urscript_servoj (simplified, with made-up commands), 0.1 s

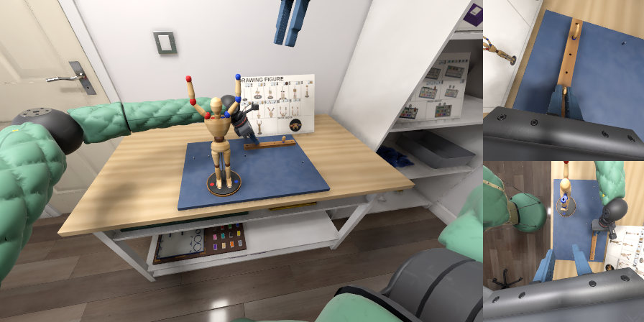R joints 145 57 -108 116 -46 95 -38, 550 -252 453, -2 18 -98, 99 13 0, 33. L joints 92 12 -96 89 -75 52 -24, 746 -282 55, -7 -57 -82, -99 12 0, 8. Torso joints 459. Camera 143 -29 487, 73 -22 -65, -29 -96 0
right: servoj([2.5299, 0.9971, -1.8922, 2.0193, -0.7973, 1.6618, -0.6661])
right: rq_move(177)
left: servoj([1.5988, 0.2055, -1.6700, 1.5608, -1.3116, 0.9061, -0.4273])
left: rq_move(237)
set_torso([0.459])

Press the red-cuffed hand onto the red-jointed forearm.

left: servoj([1.6095, 0.2070, -1.6615, 1.5624, -1.3034, 0.9172, -0.4246])
left: rq_move(255)
